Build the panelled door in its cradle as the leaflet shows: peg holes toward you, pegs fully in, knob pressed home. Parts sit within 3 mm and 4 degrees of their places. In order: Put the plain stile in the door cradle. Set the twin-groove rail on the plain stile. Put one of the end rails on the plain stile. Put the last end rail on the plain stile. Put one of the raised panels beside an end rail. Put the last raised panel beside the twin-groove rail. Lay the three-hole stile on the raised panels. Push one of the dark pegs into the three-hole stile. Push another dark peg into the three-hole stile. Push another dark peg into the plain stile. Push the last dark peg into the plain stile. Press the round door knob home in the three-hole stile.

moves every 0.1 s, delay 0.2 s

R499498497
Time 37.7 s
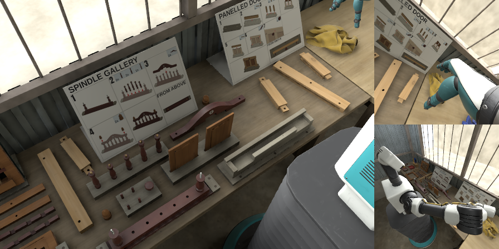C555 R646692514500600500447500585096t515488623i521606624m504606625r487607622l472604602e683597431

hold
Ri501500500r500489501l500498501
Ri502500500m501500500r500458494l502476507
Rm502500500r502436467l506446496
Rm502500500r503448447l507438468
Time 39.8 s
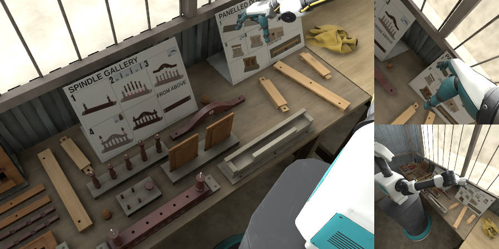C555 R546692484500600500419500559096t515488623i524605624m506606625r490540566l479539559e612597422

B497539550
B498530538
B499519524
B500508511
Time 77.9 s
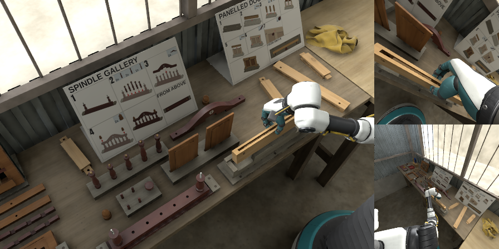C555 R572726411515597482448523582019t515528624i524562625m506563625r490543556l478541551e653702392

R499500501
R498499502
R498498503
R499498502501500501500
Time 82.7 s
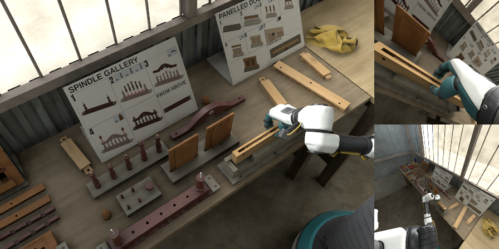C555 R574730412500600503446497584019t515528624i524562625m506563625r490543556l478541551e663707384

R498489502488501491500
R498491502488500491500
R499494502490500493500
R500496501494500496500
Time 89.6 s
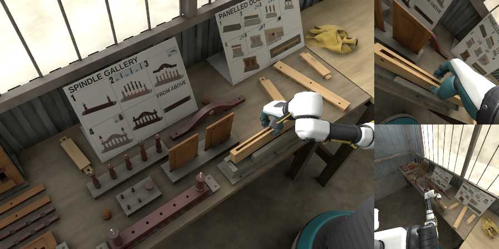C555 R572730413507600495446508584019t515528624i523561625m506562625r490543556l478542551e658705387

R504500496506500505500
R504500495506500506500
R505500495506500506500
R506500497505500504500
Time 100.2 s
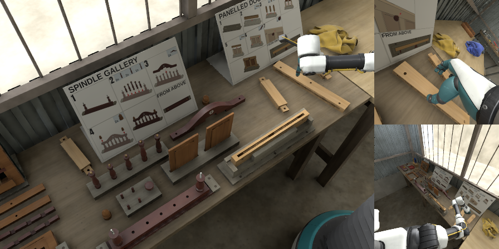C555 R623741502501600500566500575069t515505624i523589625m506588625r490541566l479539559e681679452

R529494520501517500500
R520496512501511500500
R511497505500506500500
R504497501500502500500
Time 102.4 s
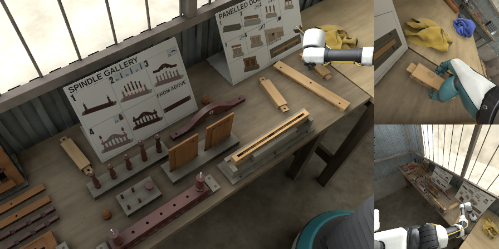C555 R639755514500600500586500551043t515517624i523575626m506575625r490541566l479539559e676682449

Rt500504500i500495500m500495500
Rt500504500i500495500m500495500
Ri500498499m500498499
Rt501512498i500495499m500495498r500500498l500501499
Rt501521495i499491497m499491496r500500497l501500497
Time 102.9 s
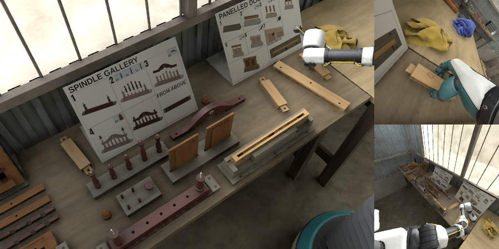C555 R639754514500600500586500551036t515519625i524570626m506570626r490541566l479539559e677682449

Rt502524494i499490498m499490497
Rt502524494i499488497m499489497r500500497l501501497
Rt502523494r500500497l501501497
R501494499
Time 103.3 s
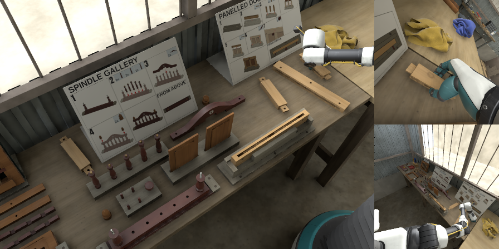C555 R639754514500600500586500551032t515522624i524569625m506569625r490541563l479539556e676681449

R501487499r500500497l500500498
R501477499500499499500
R500468499500496498500m500489496r500500497l500500498
R498467498500490496500
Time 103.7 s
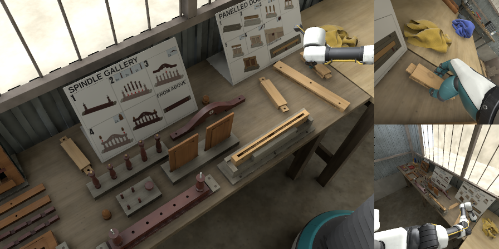C555 R639750514500600500586500552032t515522624i524569625m506569625r490541560l479540553e679679452

R495473498500482493500
R492480498500476491500r499501498l500501499
R490485497501473489500
R489486496501472487500
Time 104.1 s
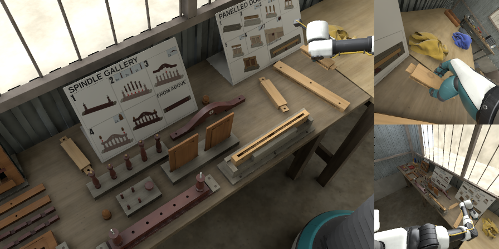C555 R637740514509600502572493569032t515522624i524569625m506569625r490541558l479540552e685673457

R489488494501471486500
R488487494502471486500i498489497r500502499l500501500
R487488493502471487500
R486487492503472487500
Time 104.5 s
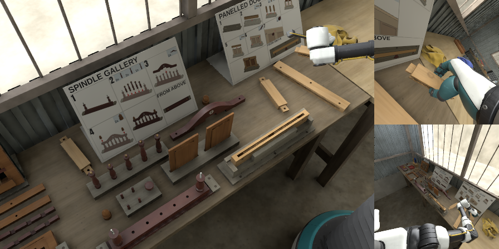C555 R633735513525596510536481591032t515522624i524569625m506569625r490542557l479541551e687675456

R486487491503472486500
R486488490504472485500
R485488490504473485500
R484488489505473485500
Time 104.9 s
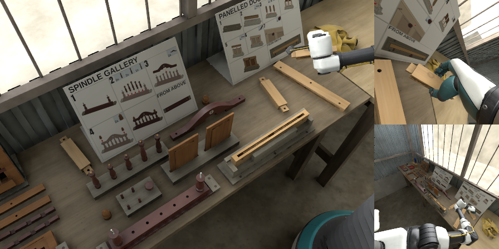C555 R628730510537589527493474596032t515522624i524569625m506569625r490543556l478542551e690676455

R484488488505474484500
R486489487505476485500
R488491487505479487500
R491493489504483490500
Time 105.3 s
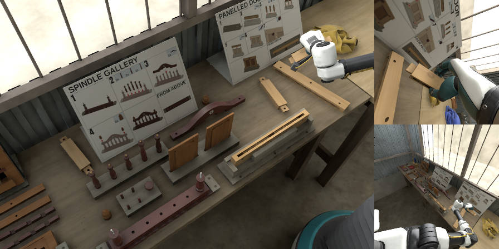C555 R622726507542578547453474584032t515522624i524569625m506569625r490543556l478542551e692678454

R493494492503488492500
R495495495502493495500
R498497497
hold
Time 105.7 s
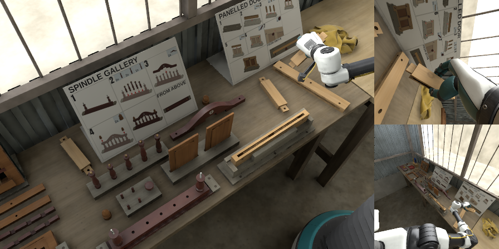C555 R619724504541570558436476573032t515522624i524569625m506569625r490543556l478542551e694679453

hold
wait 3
R499499499
hold
hold
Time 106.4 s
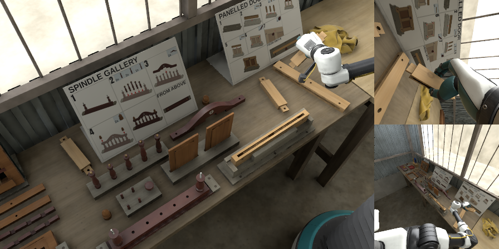C555 R618724504540570559436476573032t515522624i524569625m506569625r490543556l478542551e694679453

hold
B499502505
B497506518
B495512536
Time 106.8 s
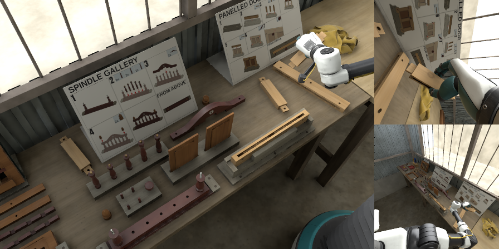C555 R618724503540570559435477572032t515522624i524569625m506569625r490543556l478542551e694679452

B493517550
R500496496 B491520557
B491519557
B493516549
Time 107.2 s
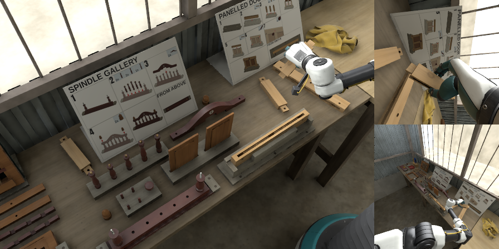C555 R600724484532570564426476563032t515522624i524569625m506569625r490543556l478542551e683679445

B495511533
B498505515
hold
hold
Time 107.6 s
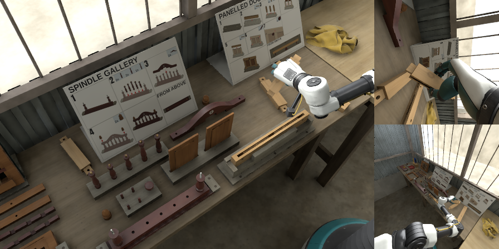C555 R589723468525570567420476555032t515522624i524569625m506569625r490543556l478542551e674679437

hold
hold
hold
hold
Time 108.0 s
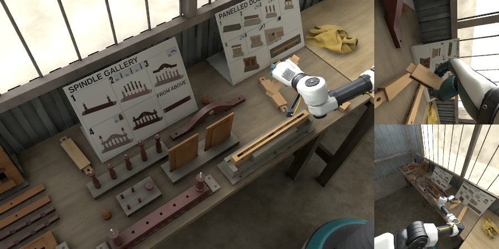C555 R589724469525570567420477555032t515522624i524569625m506569625r490543556l478542551e674679438

hold
hold
R493494490502493498500
R485488480504484496500
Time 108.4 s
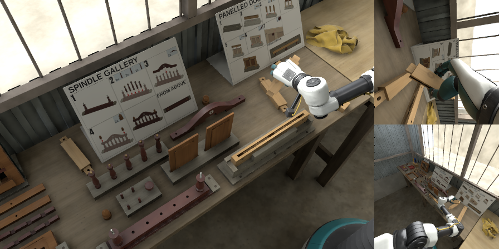C555 R589724469525570567420476555032t515522624i524569625m506569625r490543556l478542551e675679438

R478484470506477494500
R475482464508474493500
R474480459509472493500
R475479455510471494500
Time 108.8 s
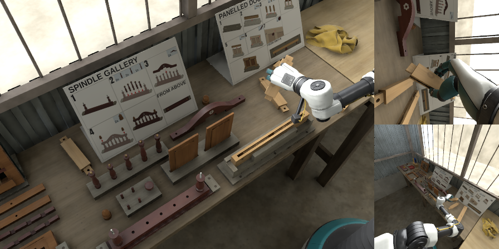C555 R580718459510563577406480529032t515522624i524569625m506569625r490543556l478542551e675681436

R478480452511470494500
R483482451511471495500
R488485450512471495500
R493490451511472496500
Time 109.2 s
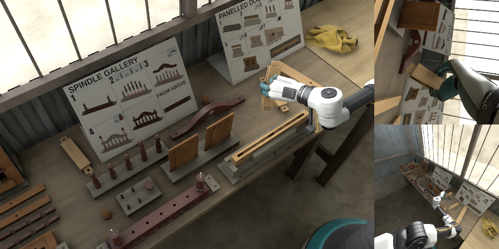C555 R570710440481551584402487486032t515522624i524569625m506569625r490543556l478542551e677685433

R499498454509475496500
R503506460507479496500
R505510470504484497500
R505509480502489498500
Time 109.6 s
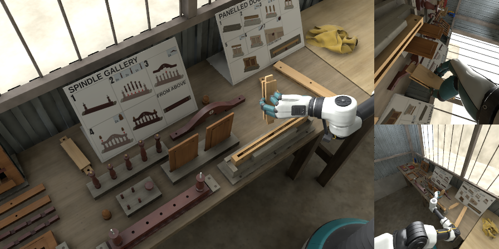C555 R568709422455541579412497452032t515522624i524569625m506569625r490543556l478542551e682690429

R503506490
R501502496500498499500
hold
hold
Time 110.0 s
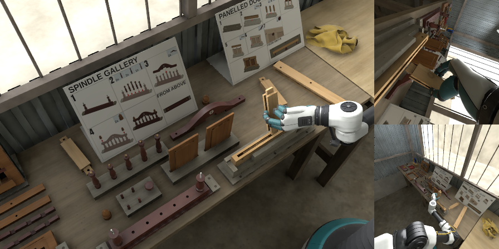C555 R570711417448540575417500444032t515522624i524569625m506569625r490543556l478542551e685691428

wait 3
R500500499
R500501499500499499500
R500503499500498499500
R500503499499497499500
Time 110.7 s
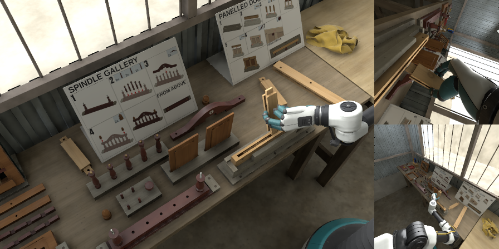C555 R570712417448541575418500443032t515522624i524569625m506569625r490543556l478542551e685691428

R500503499
R500504499
R500504500
R499501500501500501500
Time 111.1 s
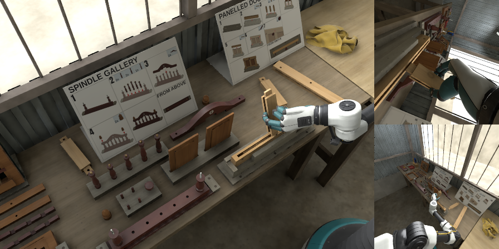C555 R570714417447542573419500441032t515522624i524569625m506569625r490543556l478542551e686690429

R499499499503500502500
R501499497505500503500
R503498495507500504500
R504498493507500505500
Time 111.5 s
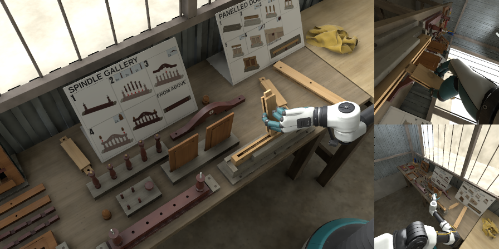C555 R569714417446538575419500441032t515522624i524569625m506569625r490543556l478542551e687691428

R504498493507500505500
R503499493507500504500
R503500493507500504500
R503500494507500504500
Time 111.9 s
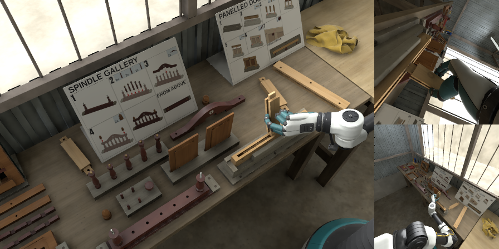C555 R571714415443527578419501441032t515522624i523569625m506569625r490543556l478542551e689695423

R504500494507499505500
R503501494507499504500
R503502494507500504500
R503502494506500504500
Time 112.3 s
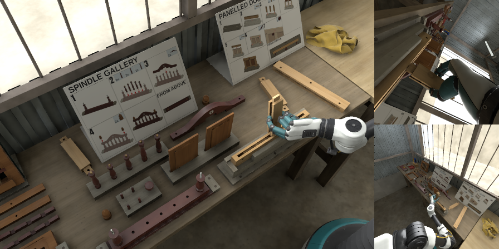C555 R572713413441515580420501441032t515522624i523569625m506569625r490543556l478542551e692698420

R504503494506500504500
R504504494506500503500
R503504495504500502500
R501504496503500501500
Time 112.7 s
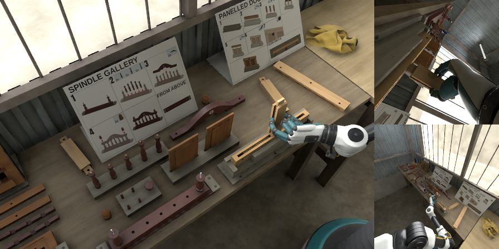C555 R574713411441504581419501441032t514522624i523569625m506569625r490543556l478542551e693699417

R500506498
R500508499t504523494
R499499499500500500500
R500498500t507523494
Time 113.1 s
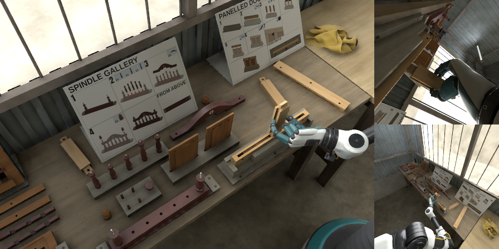C555 R574714410441500581419501441032t512522624i523569625m506569625r490543556l478542551e693700415

R500498500500500499500
hold
hold
hold
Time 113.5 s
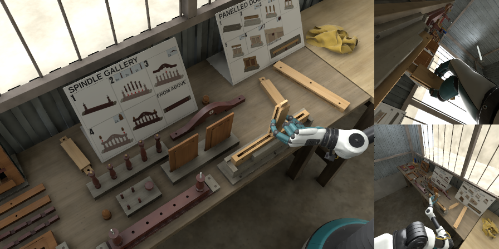C555 R574713410441501581419502441032t515522624i523569625m506568625r490543556l478542551e693700416

R498496501497500498500
R497493504494500496500
R494491508488500493500
R492493510484500490500t502524493m500491497
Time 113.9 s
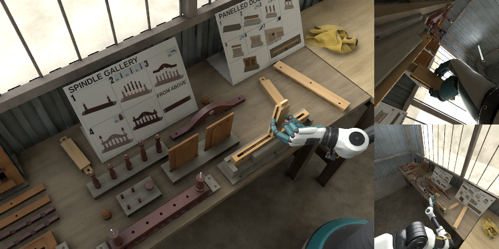C555 R574713411441506581419502441032t517522624i523569625m506568625r490543556l478542551e693699417

R491494511483500488500
R492496510484500489500
R494497507487500492500
R496498504491500494500
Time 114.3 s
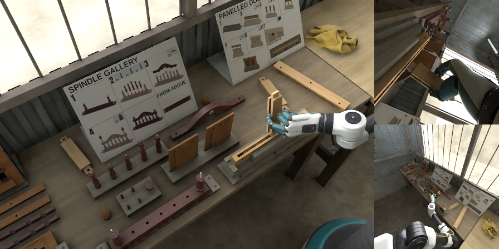C555 R570712416444532576420500440032t517522624i523569625m507568625r490543556l478542551e688692426

Rt500523493
hold
hold
hold
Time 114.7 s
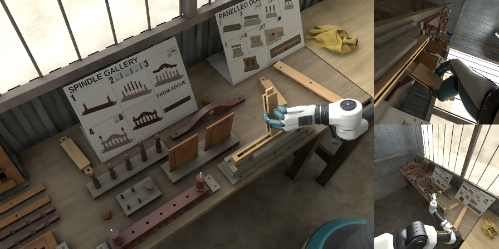C555 R570712417446541573420500440032t516522624i523569625m507569625r490543556l478542551e685689431

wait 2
R501500499503500499500
R502502498505499499500
R502503498504499499500
R501504499
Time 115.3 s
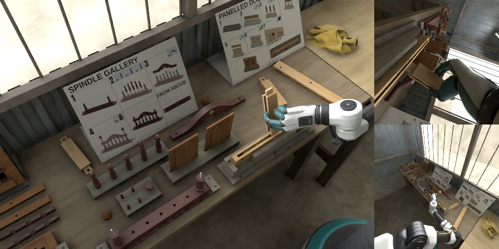C555 R570712417446540574420502440032t515522624i524569625m507569625r490543556l478542551e686690430

R499503500501499500500
R499501500502499501500
R500499498504500502500
R502498495505500504500
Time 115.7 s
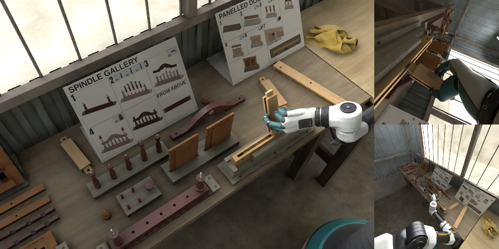C555 R570714417445538574421504439032t515522624i524569625m507569625r490543556l478542551e687690429

R503498494506500505500
R504499494507500504500
R503499493507500504500
R503499493507500504500
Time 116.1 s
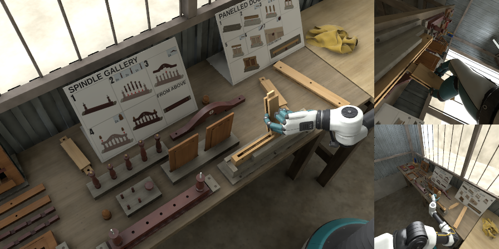C555 R571714416443529577420504440032t515522624i524569625m507569625r490543556l478542551e689694425

R503499494507500505500
R503500494507500505500
R503500493507500504500
R503500493506500504500
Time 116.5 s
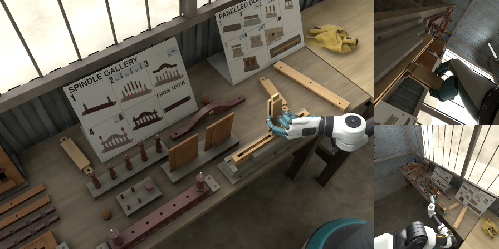C555 R572713414442518579420505440032t515522624i524569625m507569625r490543556l478542551e691697420

R503500494506500504500
R504501494506500504500
R504502494506500504500
R503502494506500504500
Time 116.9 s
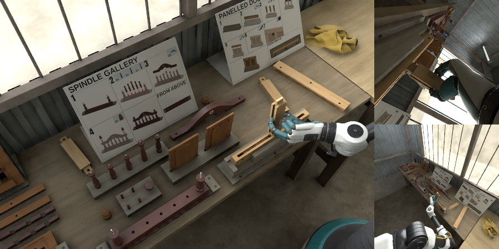C555 R573714412441507581420505441032t515522624i524569625m507569625r490543556l478542551e693699417

R502501495505500503500
R501501496
R501502497
R500504498
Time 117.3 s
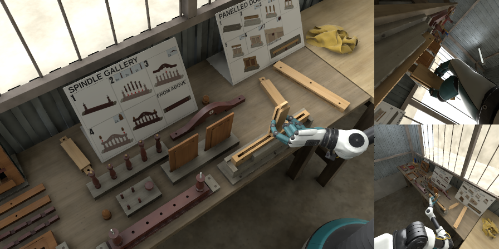C555 R575714410441498581419506441032t515522624i524569625m507569625r490543556l478542551e694700415

R500504499
R500505499500500500500
R501506499
R501507500
